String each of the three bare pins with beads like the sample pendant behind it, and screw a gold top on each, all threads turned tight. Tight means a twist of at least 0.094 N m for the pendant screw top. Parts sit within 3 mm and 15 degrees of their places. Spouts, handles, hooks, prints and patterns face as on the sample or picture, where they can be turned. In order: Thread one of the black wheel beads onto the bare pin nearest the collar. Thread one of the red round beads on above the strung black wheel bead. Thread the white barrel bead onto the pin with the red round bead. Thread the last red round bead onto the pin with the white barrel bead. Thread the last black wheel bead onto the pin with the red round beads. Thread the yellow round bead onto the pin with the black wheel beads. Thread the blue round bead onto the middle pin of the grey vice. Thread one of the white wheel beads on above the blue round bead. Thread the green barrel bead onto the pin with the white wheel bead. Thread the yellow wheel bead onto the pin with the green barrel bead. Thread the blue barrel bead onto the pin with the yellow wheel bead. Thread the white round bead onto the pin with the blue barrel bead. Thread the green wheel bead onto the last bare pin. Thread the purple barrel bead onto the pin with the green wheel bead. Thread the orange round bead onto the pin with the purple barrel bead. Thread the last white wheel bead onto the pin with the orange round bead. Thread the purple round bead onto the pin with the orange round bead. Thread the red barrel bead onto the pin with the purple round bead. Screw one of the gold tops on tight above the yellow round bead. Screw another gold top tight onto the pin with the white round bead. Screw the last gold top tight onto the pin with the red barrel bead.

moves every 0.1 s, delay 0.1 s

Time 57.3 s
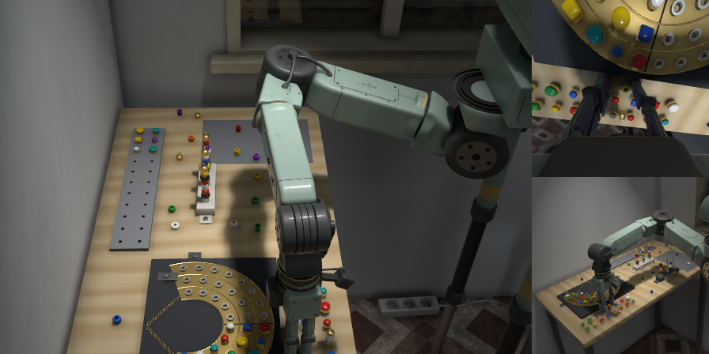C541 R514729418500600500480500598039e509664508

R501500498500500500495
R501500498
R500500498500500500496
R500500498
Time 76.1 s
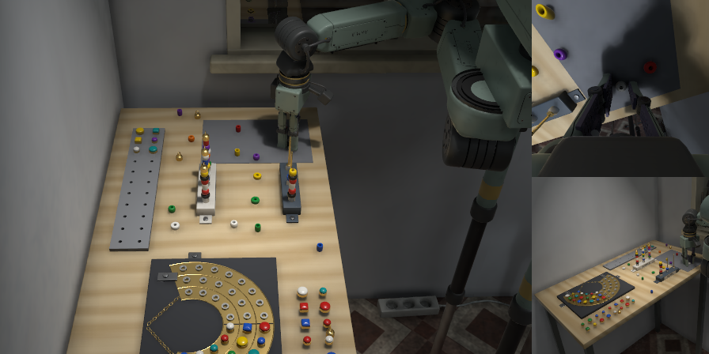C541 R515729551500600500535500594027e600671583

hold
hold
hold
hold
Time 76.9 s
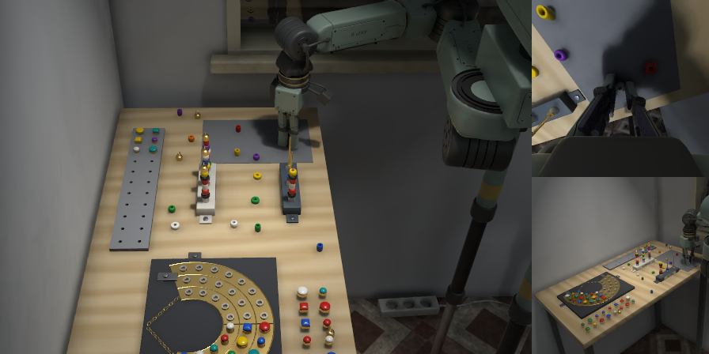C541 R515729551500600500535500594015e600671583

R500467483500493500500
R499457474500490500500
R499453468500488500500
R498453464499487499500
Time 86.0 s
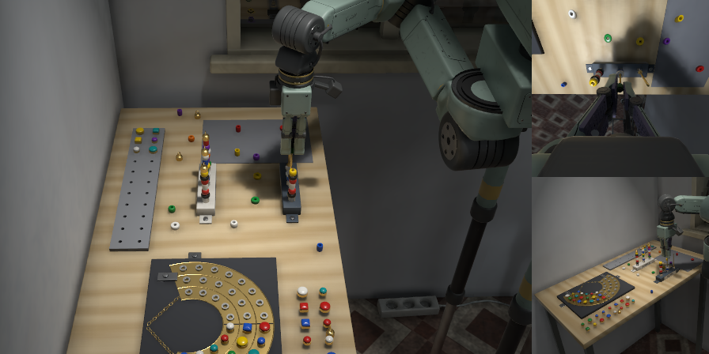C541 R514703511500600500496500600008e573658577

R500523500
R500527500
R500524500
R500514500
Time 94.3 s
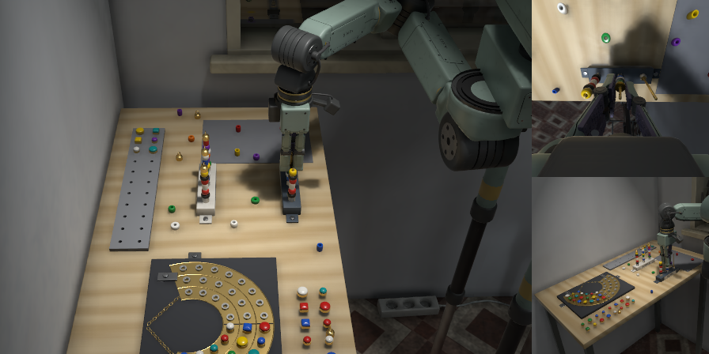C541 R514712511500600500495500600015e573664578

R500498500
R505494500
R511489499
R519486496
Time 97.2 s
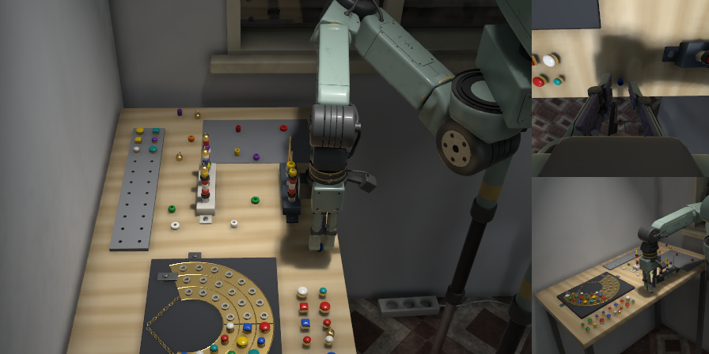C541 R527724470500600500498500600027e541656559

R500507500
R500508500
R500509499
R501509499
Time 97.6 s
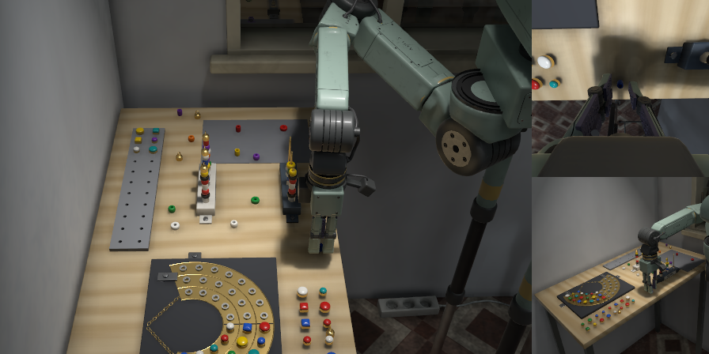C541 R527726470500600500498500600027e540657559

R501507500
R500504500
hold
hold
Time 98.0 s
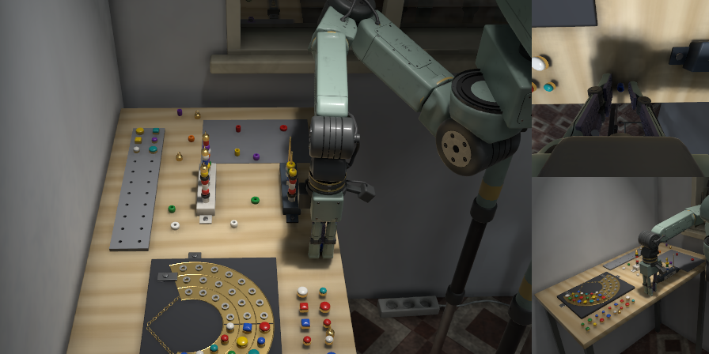C541 R527729470500600500498500600027e540658559

hold
R500500500500500500473
hold
hold
hold
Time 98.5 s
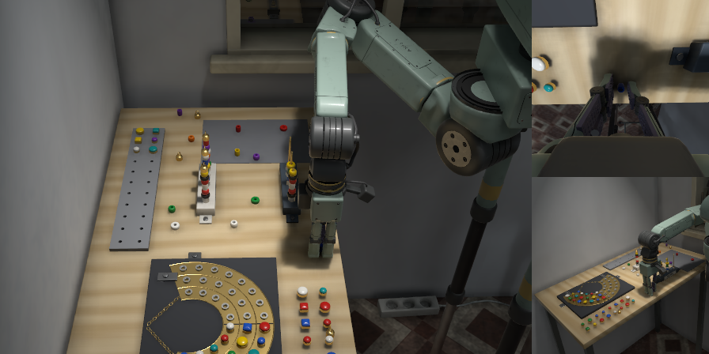C541 R527729470500600500498500600019e540658559

hold
hold
hold
hold
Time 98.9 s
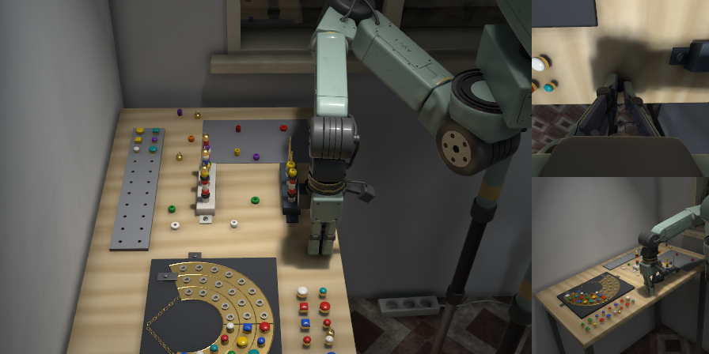C541 R527729470500600500498500600008e540658559

hold
hold
R500491503
R499481508
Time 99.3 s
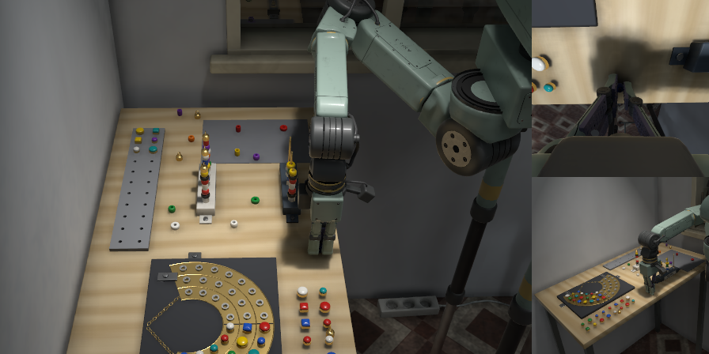C541 R527729470500600500498500600008e540658559

R496469519
R493462529500499499500
R490458535
R488456539
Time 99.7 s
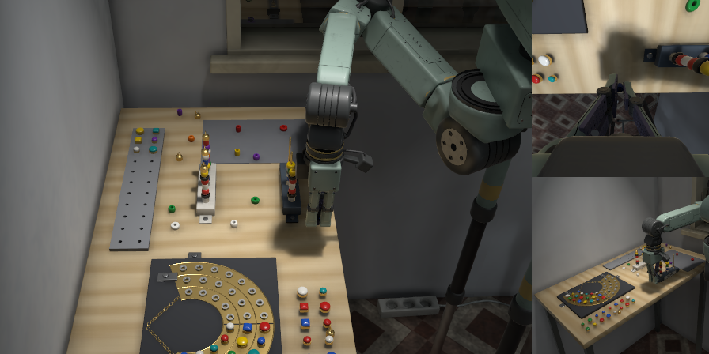C541 R525716479500600500497500600008e548656565

R486460542
R485464545500499500500
R483474548e531503514
R483486546e534491509
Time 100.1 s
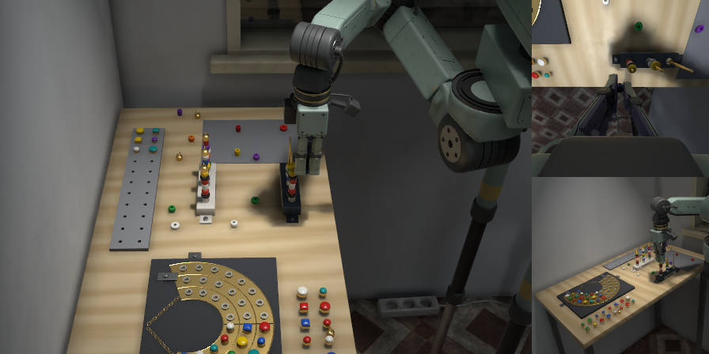C541 R520700496500600499496501600008e562658573

R486498539e528494507
R490506527e516502505
R494508514
R497505506
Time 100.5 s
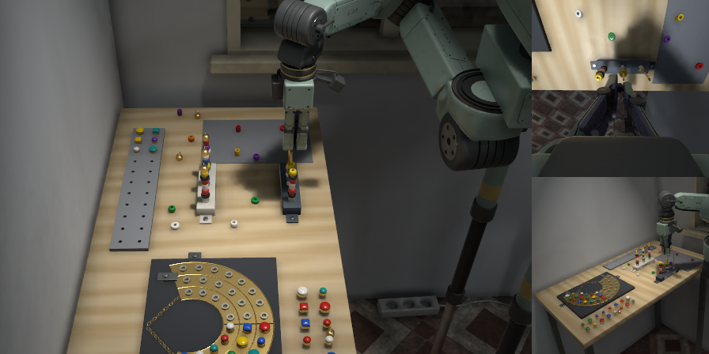C541 R514699510500600499496501600008e573657576

hold
hold
hold
R499504500
R499507500
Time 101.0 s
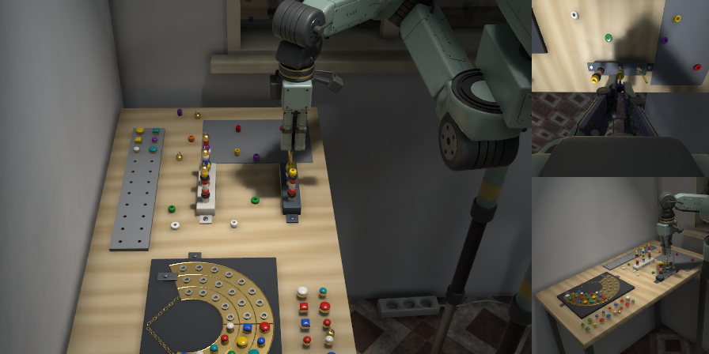C541 R514700511500600499496501600008e573658577

R499508500501499500500
R500508500
R500512500
R500517500
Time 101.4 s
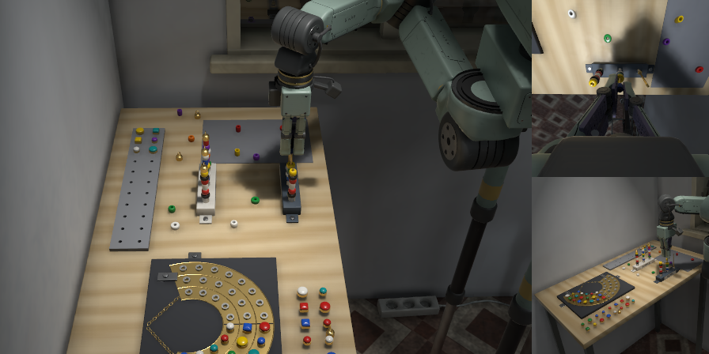C541 R514703511500600500495500600008e573659577

R500517500
R500514500
hold
R500503500
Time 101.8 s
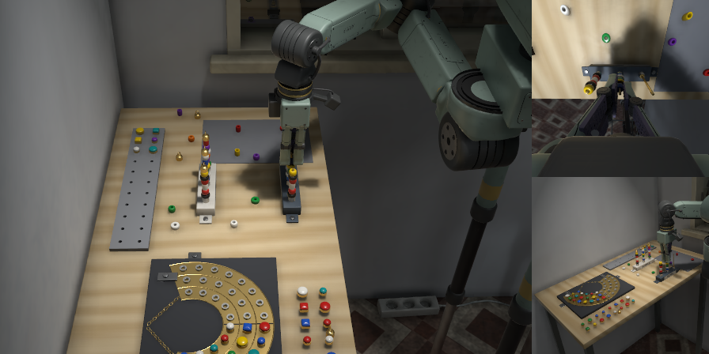C541 R514710511500600500495500600008e573662578

hold
hold
R500499500500500500518
R499497500
R495493500
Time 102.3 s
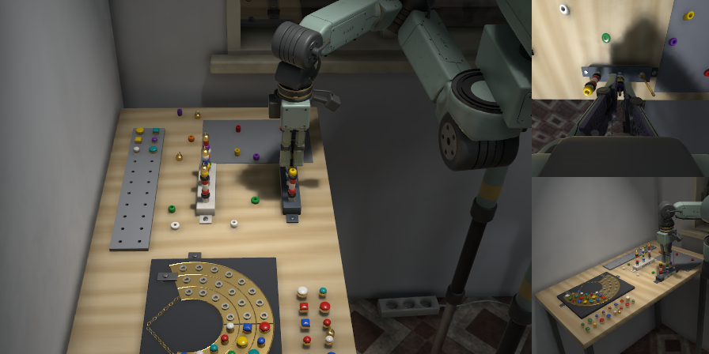C541 R514710511500600500495500600011e573663578

R489490499
R479490494500501500500
R470493487
R465502477
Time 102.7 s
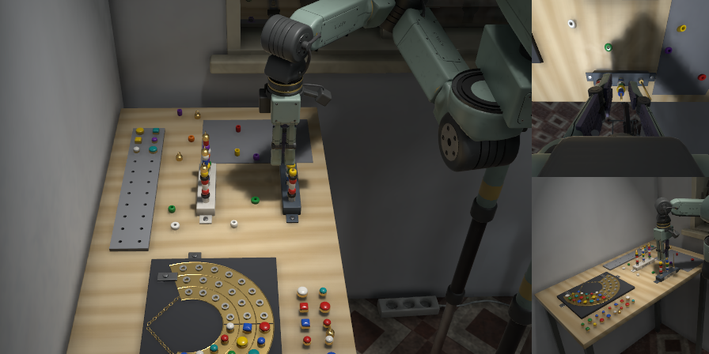C541 R508706509500600500496500600026e569661576

R465510470
R469518464e459498478
R473524462500501501500
R477528464
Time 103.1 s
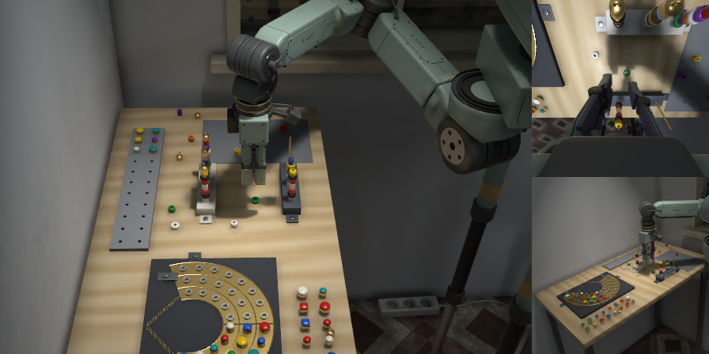C541 R494711497501600501496500600026e552659568

R480528469
R486525478
R492520487
R496512495
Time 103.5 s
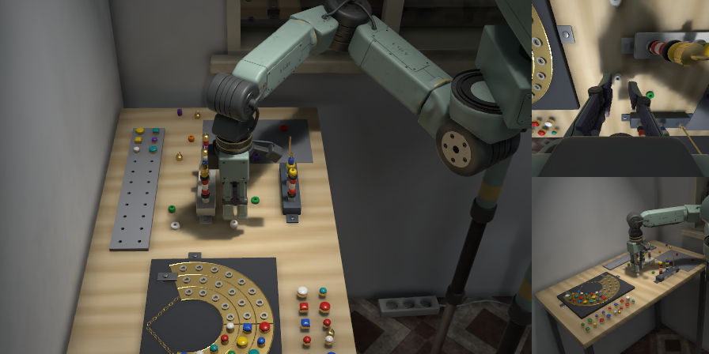C541 R487722485500600501497499600026e539662560

R499506499499501500500
hold
hold
R500500500
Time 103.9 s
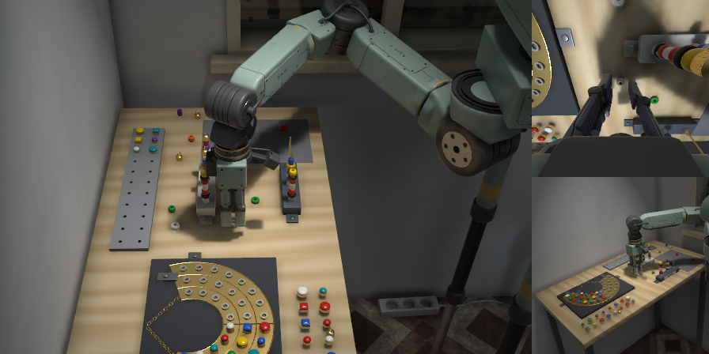C541 R486724485500600500498500600026e538664559

hold
R500501500
R500505500
R500510500
R500512500
R500510500
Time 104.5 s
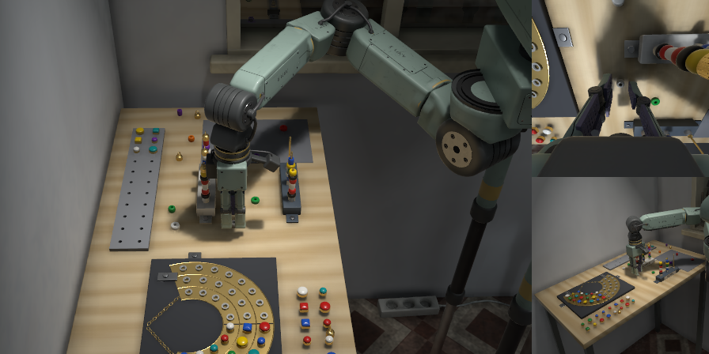C541 R486726485500600500498500600026e537665559

R500507500
hold
hold
R500500500500500501473
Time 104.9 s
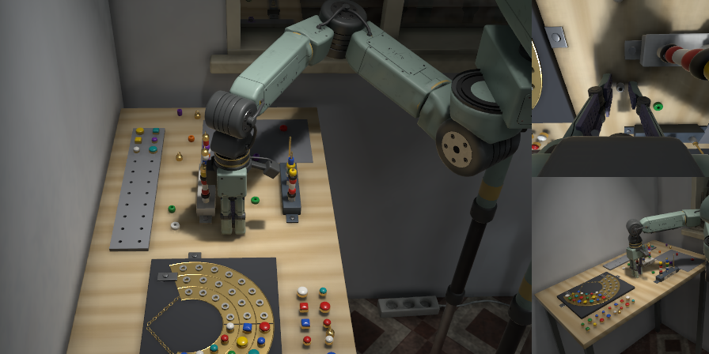C541 R486729485500600500498500600026e537666559

hold
hold
hold
hold
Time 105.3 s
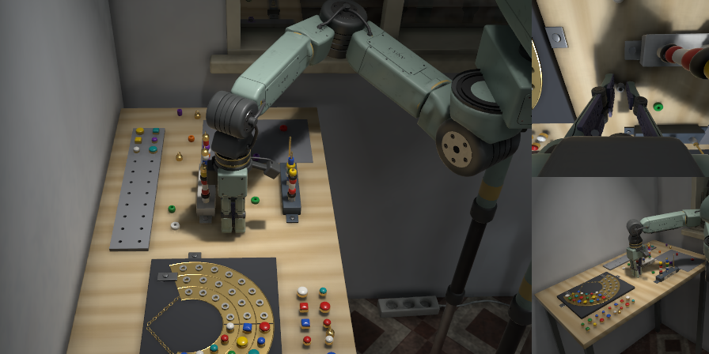C541 R486729485499600500498500600015e537666560

hold
hold
hold
hold
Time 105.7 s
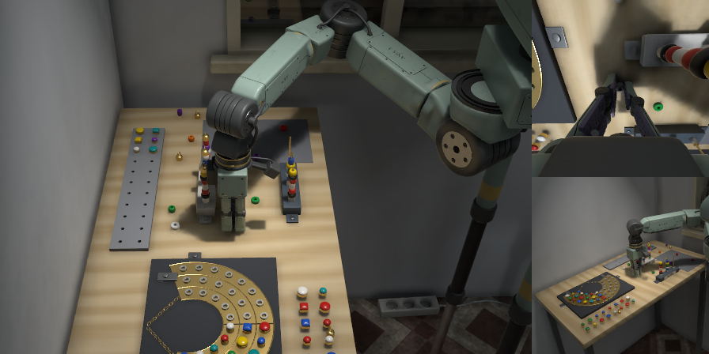C541 R486729485499600500498500600012e537666560

hold
R502492502
R506483506
R514471514500499500500
R522464520
R527459525
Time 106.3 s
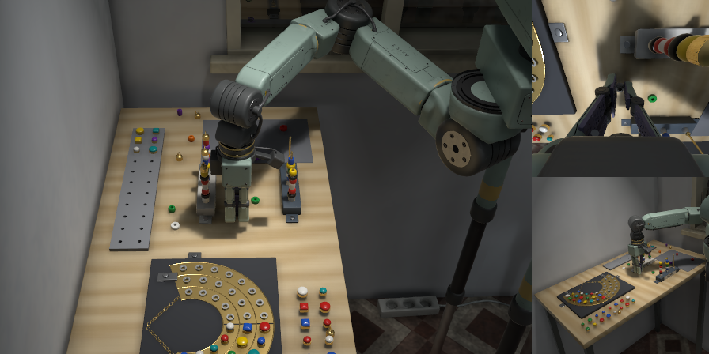C541 R489723487499600500497500600012e541663562

R529459526
R529461527500499499500
R530464528
R530471529
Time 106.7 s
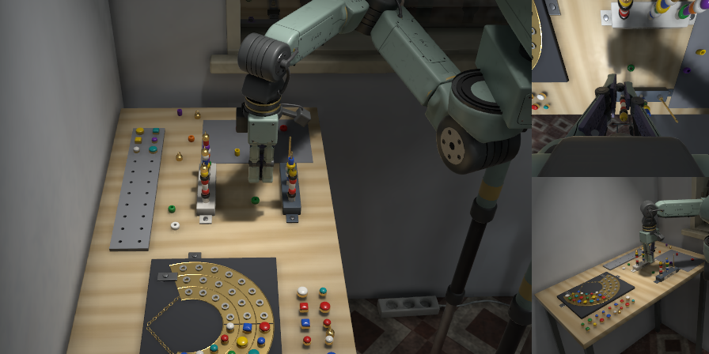C541 R500706498499600500497500600012e555657569

R528481527501499499500
R521494521
R516503515
R508507508
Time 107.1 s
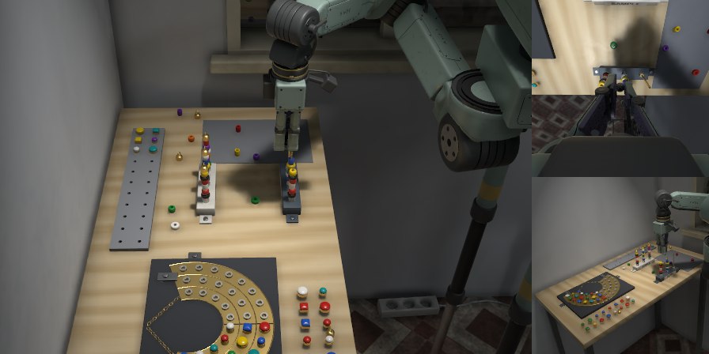C541 R511698509499600500495500600012e570657575

R503505504
hold
hold
hold
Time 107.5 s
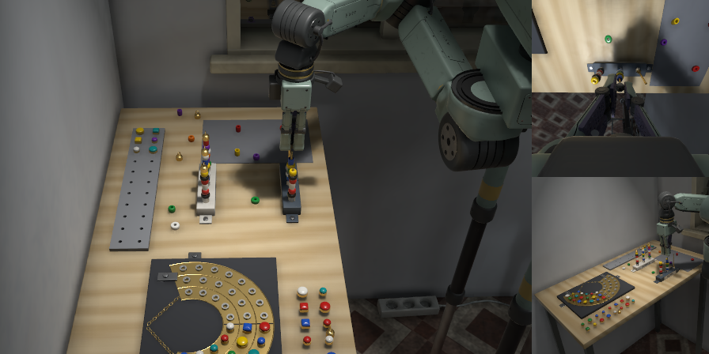C541 R513700511500600500495500600012e572659577

R501503500
R501506500
R501507500
R500507500
R500508500e501502501
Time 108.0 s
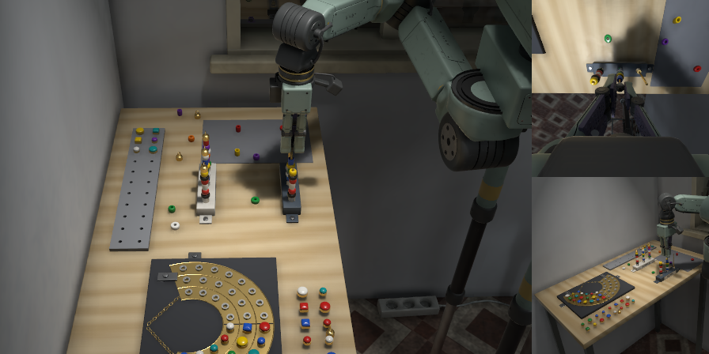C541 R514702511500600500495500600012e573660577

R500509500e501502501
R500509500e501502501
R500508500
R500505500
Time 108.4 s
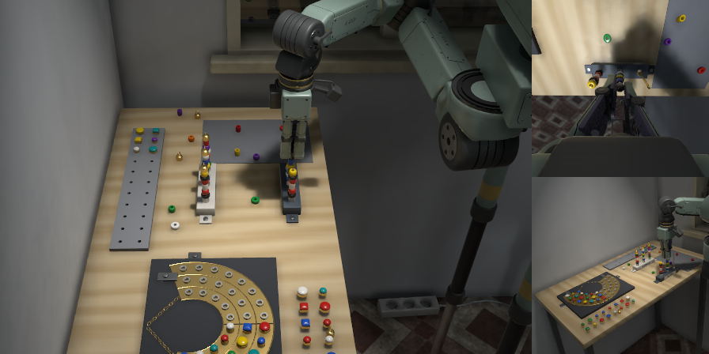C541 R514705511500600500495500600012e573661577

hold
hold
R500500499499500499500
hold
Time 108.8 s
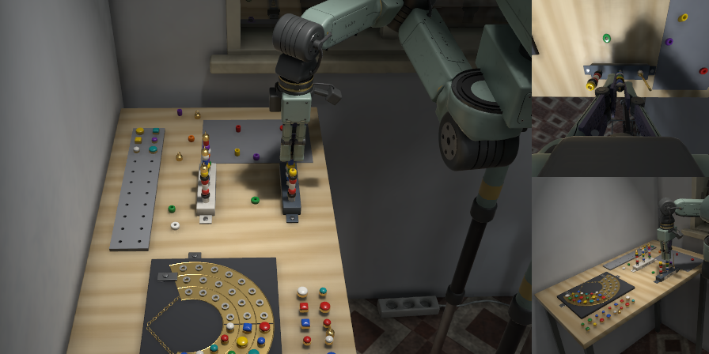C541 R514706511500600500495500600012e573661578

R500500500
R500500500500500500515
R500499500
R499498500
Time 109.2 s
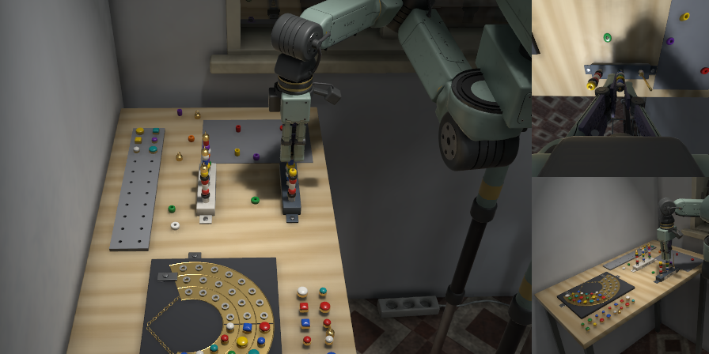C541 R514706511500600500495500600013e573661578

R496494501500502500500
R492491500500504500500
R485495500500509500500
R479503499501514500500
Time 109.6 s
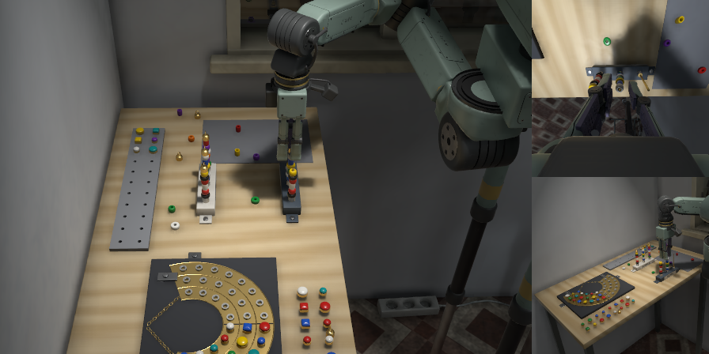C541 R512704511500600499499501600027e572660577

R477513497501518500500
R479519493500519501500
R483522490500519501500
R485523488500519501500
